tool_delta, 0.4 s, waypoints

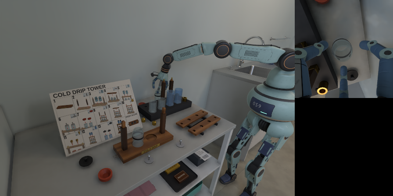R 100 467 1168, -23 97 4, 17 0 99, 76, tips 0 -46 147, 40 23 147, -40 23 147. Base. Camera 568, 1 42 91, 100 -3 0

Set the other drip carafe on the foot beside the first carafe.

R492499535500500500485t500509500i493497500m507496500 B500500500
